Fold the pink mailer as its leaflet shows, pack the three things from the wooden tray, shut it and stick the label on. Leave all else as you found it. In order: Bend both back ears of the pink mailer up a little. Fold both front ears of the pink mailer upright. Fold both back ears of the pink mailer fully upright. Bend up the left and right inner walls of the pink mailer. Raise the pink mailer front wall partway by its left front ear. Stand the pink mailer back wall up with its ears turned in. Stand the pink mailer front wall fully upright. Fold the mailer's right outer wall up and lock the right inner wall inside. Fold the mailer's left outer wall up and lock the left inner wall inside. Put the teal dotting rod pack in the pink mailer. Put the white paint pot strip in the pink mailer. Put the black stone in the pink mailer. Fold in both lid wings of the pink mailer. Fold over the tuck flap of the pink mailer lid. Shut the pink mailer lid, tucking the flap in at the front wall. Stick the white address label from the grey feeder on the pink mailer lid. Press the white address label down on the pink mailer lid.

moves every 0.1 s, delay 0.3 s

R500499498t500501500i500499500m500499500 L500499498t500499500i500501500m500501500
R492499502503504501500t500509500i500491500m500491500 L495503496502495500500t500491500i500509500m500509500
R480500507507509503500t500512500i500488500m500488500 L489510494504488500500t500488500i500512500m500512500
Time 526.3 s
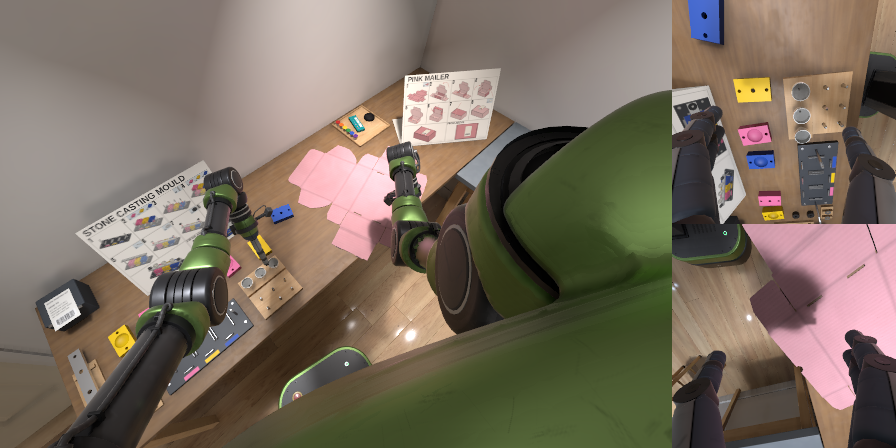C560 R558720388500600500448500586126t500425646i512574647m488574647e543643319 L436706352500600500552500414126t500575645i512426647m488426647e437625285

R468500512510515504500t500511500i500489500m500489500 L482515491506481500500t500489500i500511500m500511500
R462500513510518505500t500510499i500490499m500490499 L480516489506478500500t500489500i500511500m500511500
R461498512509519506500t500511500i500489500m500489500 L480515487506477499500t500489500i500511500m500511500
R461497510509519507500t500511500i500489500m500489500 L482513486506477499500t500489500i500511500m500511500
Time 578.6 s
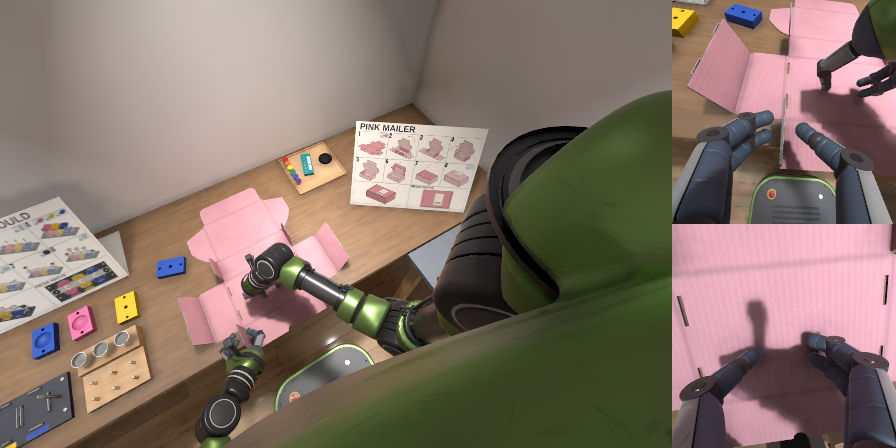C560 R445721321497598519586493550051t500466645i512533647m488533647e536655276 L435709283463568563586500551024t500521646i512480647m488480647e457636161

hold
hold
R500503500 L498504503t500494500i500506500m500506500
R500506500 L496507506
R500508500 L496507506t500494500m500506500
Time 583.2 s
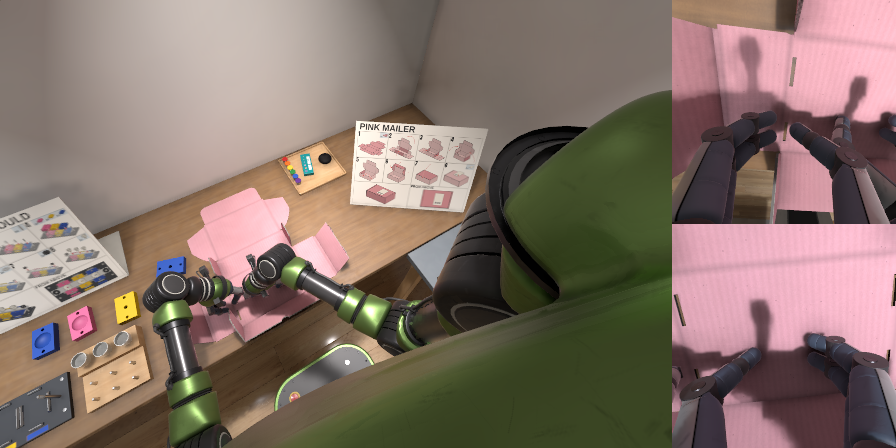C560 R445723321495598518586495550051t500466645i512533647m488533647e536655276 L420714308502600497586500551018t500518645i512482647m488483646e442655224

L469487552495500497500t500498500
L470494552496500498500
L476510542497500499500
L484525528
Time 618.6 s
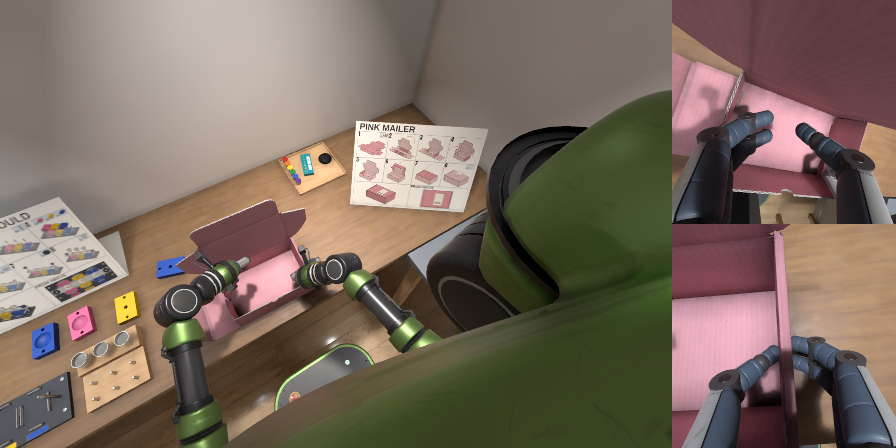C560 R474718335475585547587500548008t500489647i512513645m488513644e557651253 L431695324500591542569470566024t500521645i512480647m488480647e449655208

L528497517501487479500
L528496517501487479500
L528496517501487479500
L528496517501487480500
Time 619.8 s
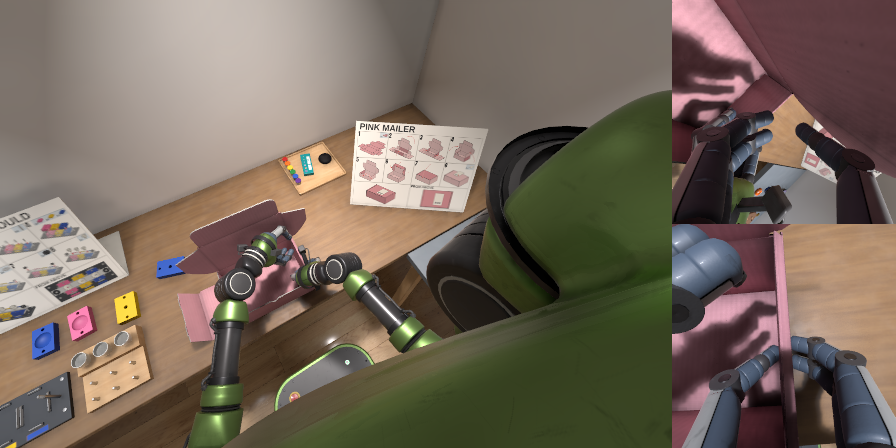C560 R474718335475585547588500548007t500489647i512513644m488513644e557651253 L465695346535579551511443581024t500521645i512480647m488480647e445655216

L500510499
Rt500530484m500480491 L500509499
L500509500i500495502
L500508500i500492503
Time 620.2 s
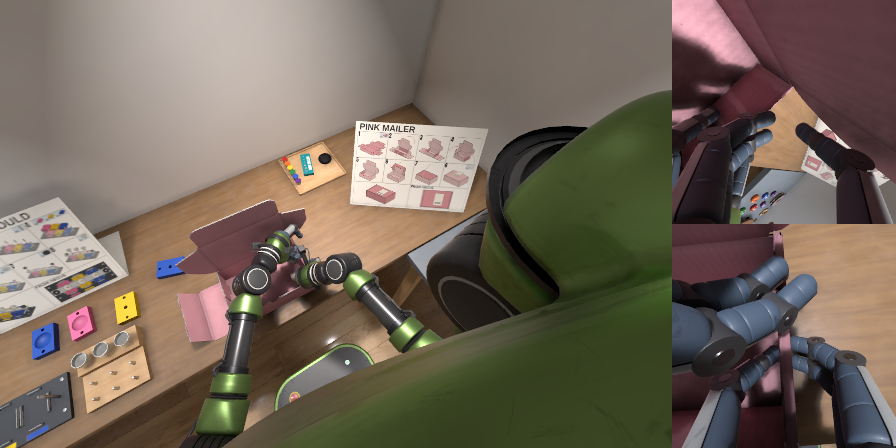C560 R474718335475585547587500548007t500489647i512513644m488513644e557651253 L471700349535579551511442581022t500521645i512483645m488480647e446655221

Li500489504
Li500487505m500499500
Li500485506
Li500483506
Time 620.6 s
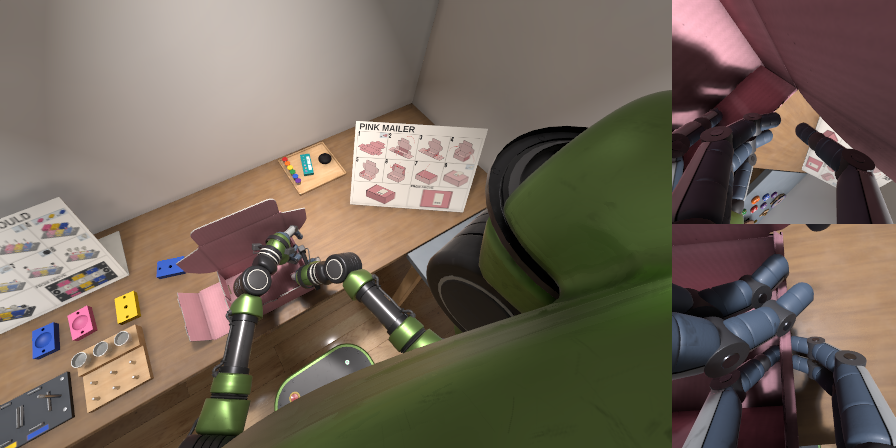C560 R474718336475585547588500548006t500490647i512513644m488512644e557651254 L471702350535578551511442581020t500521645i512488643m488481647e445655222

L501506501i500481506
L501508501i500480507
L501510501i500478507
Rt500528484i500478489m500479490 Li500477507
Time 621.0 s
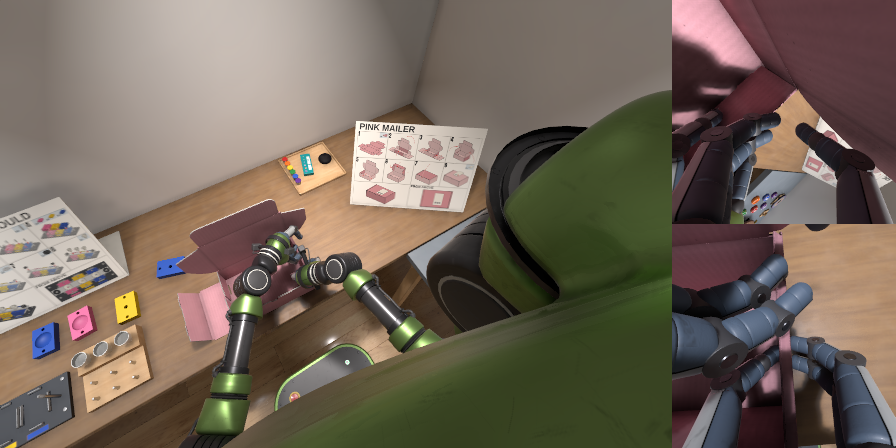C560 R474718336475585547588499548006t500490647i512513644m488512644e557651254 L470702350535579551511442581020t500521645i512488643m488480647e445655222

Li500475507
Li500473508m500499500
Li500471508
Li500469508
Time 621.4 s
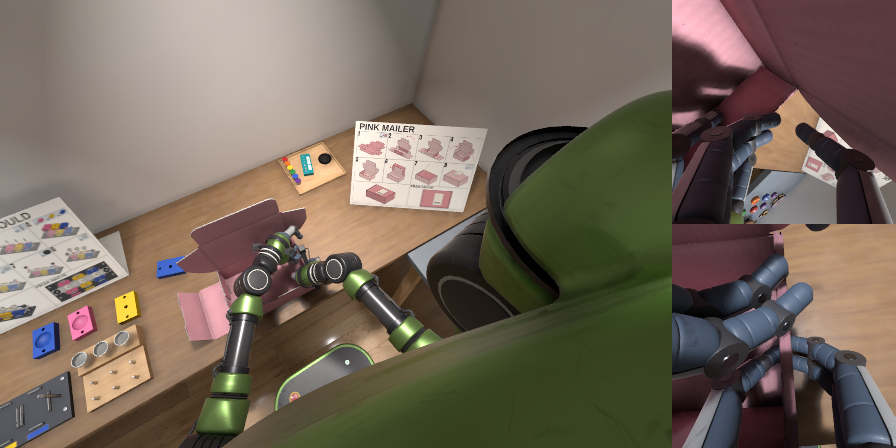C560 R474718336475584547588499548005t500490647i512512644m488512643e557651254 L470702350535578551510442581020t500521645i512488643m488481647e445655222

Li500467508m500499500
Rt500526485m500481491 Li500466508
Rt500524487i500483492m500484493 Li500465507
Rt500519491i500487495m500488495 Li500464507
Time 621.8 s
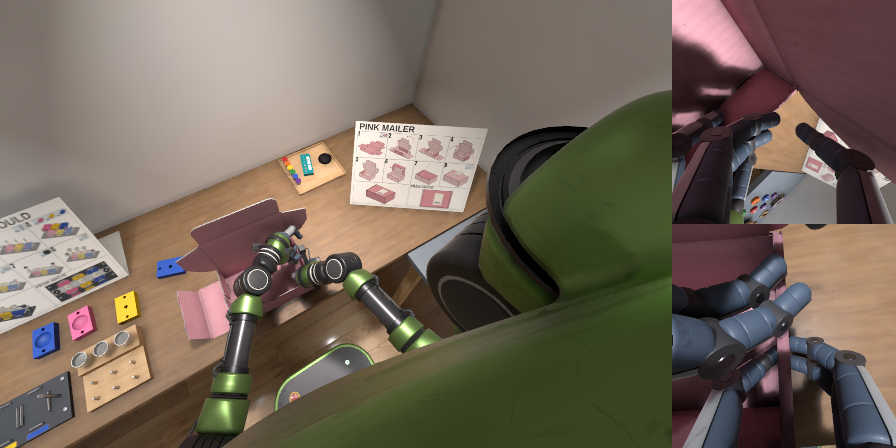C560 R474718336475584547588499548003t500491647i512511643m488511643e557652254 L470702350534579551511442581021t500521645i512487644m488480647e445655222

Rt500516493i500489496m500491497 Lm500501500
Rt500514494i500491497m500492498 Li500463506
Rt500513494i500492497m500493498 Li500462506
Rt500512495i500493498 Li500461506
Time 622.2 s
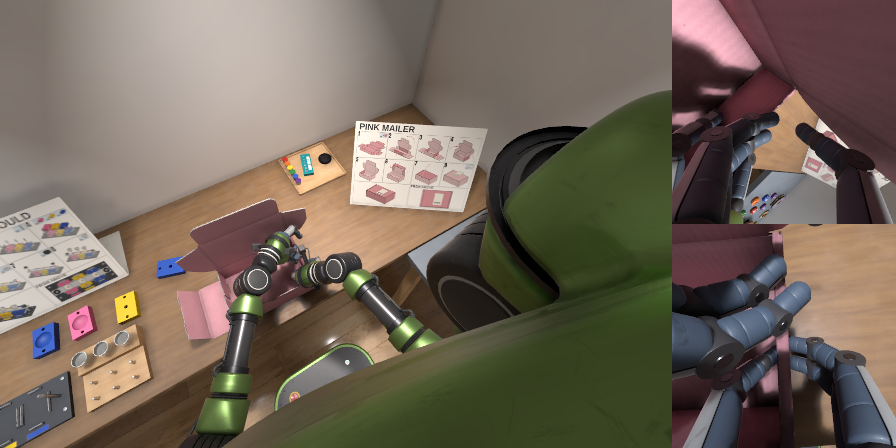C560 R474718336475584547588499548004t500491647i512511643m488511643e557652254 L470701350534578552511442581021t500521645i512486644m488479647e445655222

Ri500492497
Rt500511496m500494498 Li500460505
Ri500493498
Rm500495499 L502512500499502499500i500459505
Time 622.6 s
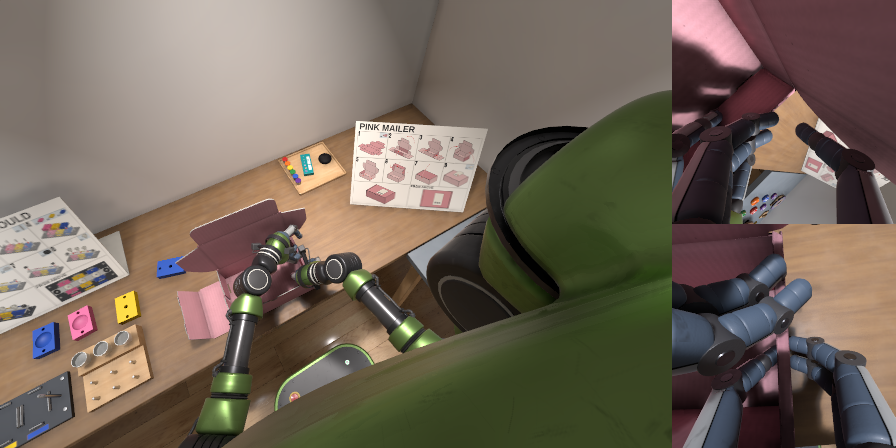C560 R474718336475584547588500548004t500491647i512512644m488512644e557651254 L470701350534578552511442581021t500521645i512486644m488480647e445655222

Rt500510495 L502513500i500459505
Ri500493498 L501515500499502499500i500459504
Ri500493498m500495498 L501517500i500458504
L501519500
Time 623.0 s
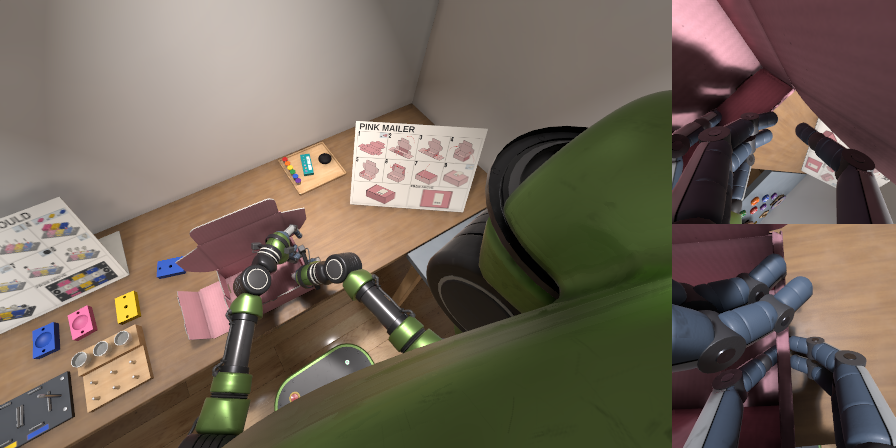C560 R474718336475584547588500548005t500491647i512513644m488512644e557651254 L470701350534578552511442581022t500521645i512485645m488480647e445655222

L502520500i500457505
Li500456505
L502518501
Li500454506m500499500
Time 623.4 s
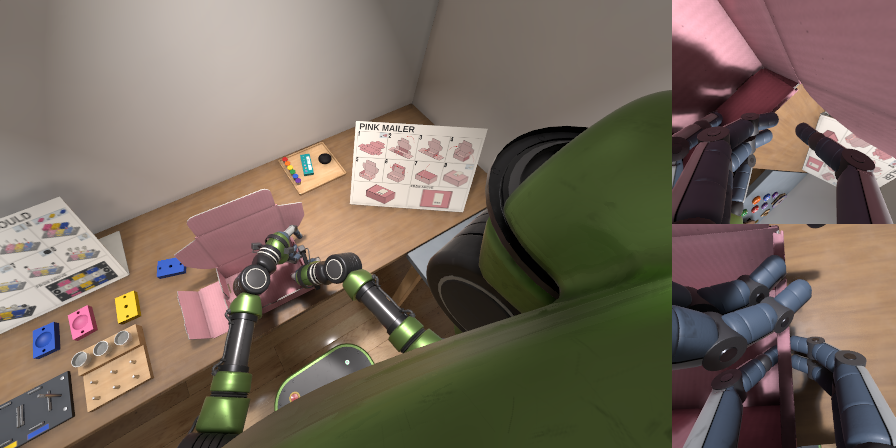C560 R474718336474584547588500548005t500491647i512513645m488513644e557651254 L470702351535578551511442581021t500521645i512486643m488480647e445655223

hold
hold
hold
Rt500508497i500496499m500497499 Li500453505
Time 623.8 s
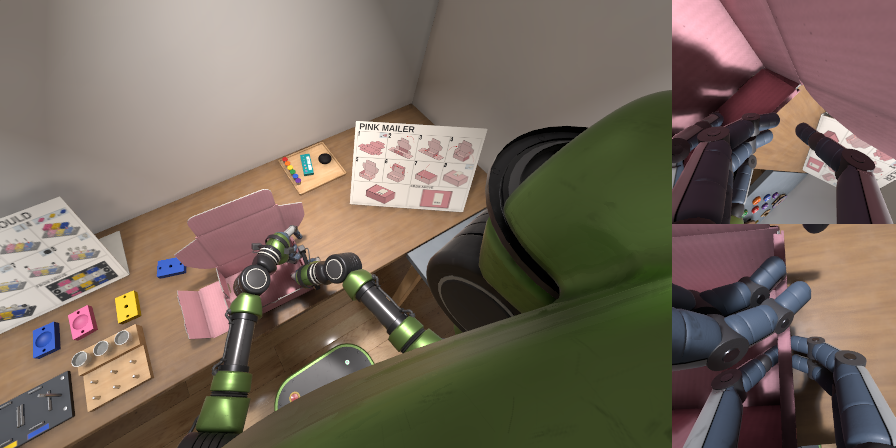C560 R474718337474584547588500548005t500491647i512513645m488513644e557652255 L470702351535578551511442581020t500521645i512487642m488481646e445655224

Rm500498500 Lm500498500
Rt500507497i500497499 Li500452505
Lm500498501
Lm500498501
Rm500498499
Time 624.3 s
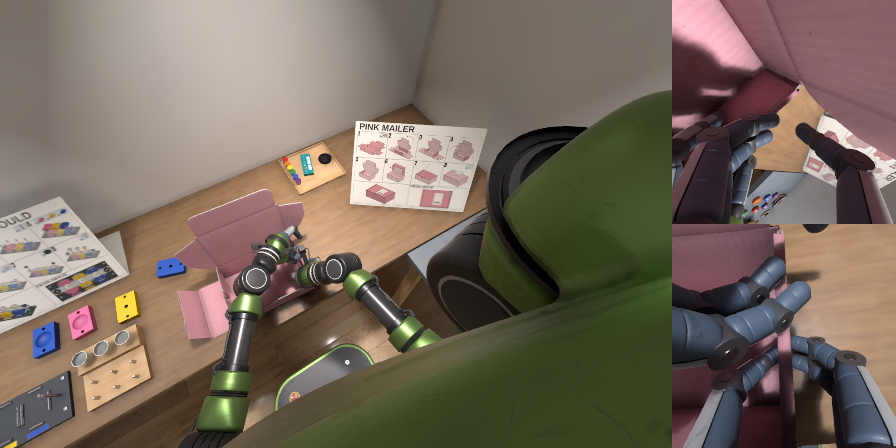C560 R474718336474584547588500548006t500491647i512514645m488514645e557652255 L470702351535579551511442581021t500521645i512487642m488481646e445655224

Lm500498501
L502519501
Ri500497499 L502519501
Rt500505498i500498500m500500501 L502519500
Rm500499500 Lm500497501
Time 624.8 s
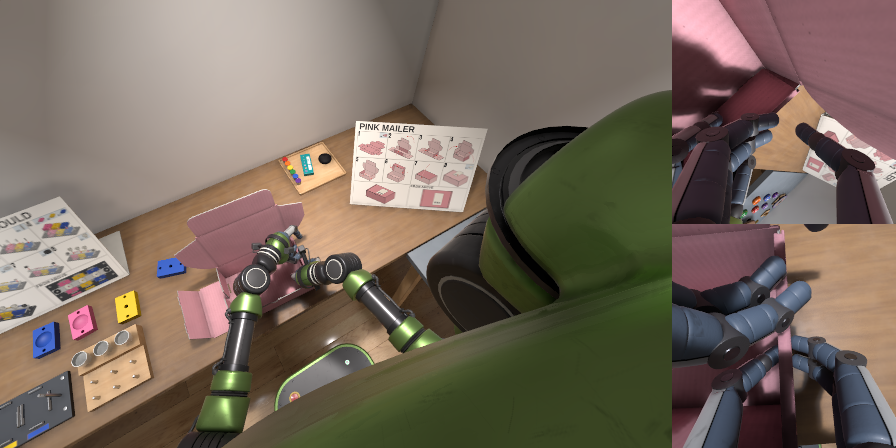C560 R474718336474584547588500548006t500491647i512514645m488514645e557651255 L470703351535579551511442581021t500521645i512486642m488480646e445655224

Ri500497499
Rt500506498i500496499m500497499 Lm500496501
hold
Lm500495501
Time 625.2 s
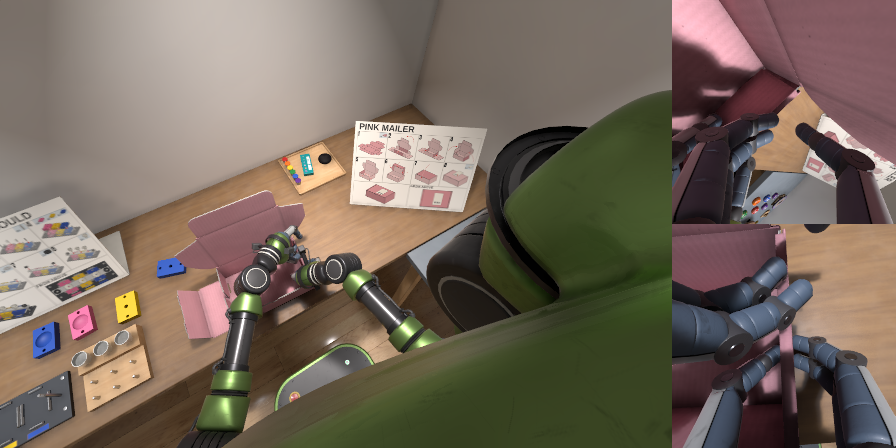C560 R474718336474584547588500548007t500492647i512515646m488515645e557652255 L470703351535578551511442581020t500521645i512486642m488482646e445655224

Rm500498499
Rt500507497i500493498m500495498 L502517500t500505500i500447503m500489501
Rt500514493i500485494m500487495 L502512501t500513500i500438499m500479500
Rt500524486i500478489m500480490 L502506501i500437499m500476500
Rt500525486i500478489m500480490 L502503500i500440499m500476500
Rt500520489i500482492m500484493 L503502497m500481500
Rt500523487i500481491m500483492 L502500494
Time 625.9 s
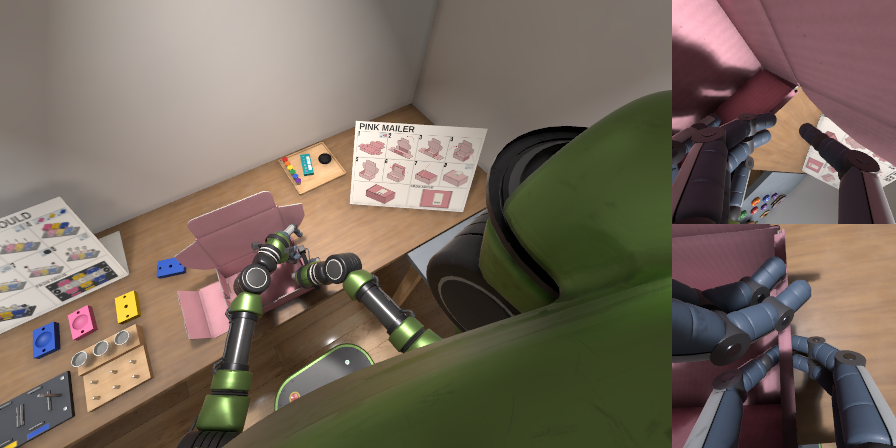C560 R474718336474585547588500548005t500492647i512514645m488513645e557651254 L470702352535578551511442581033t500528645i512481642m488475646e445655224

Rt500525485i500479489m500481490 L500496491499501500500
Rt500527484i500478489m500480490 L486488482499503502500m500493500
Rt500526485 L472482475499505504500i500463496m500498500
Rt500523487i500480490m500481491 L460481472501509509500i500517502m500503501
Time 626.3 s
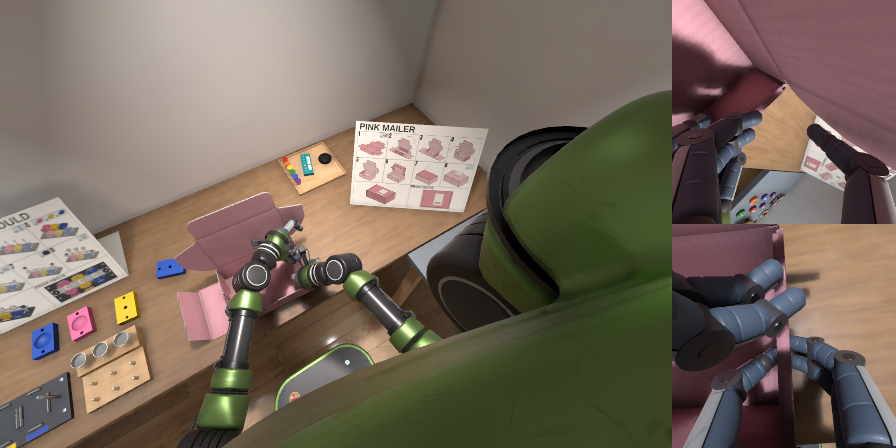C560 R474718335474585546588500548004t500492646i512513645m488512644e557651253 L470699351535578551512442580055t500534645i512466645m488459646e446655223

Rt500518491i500483492m500485493 L458490469500512513500i500535504m500510500
L460499469500515516500i500537503m500511500
L461503469500515517500i500522501m500508500
L461505470500516518500
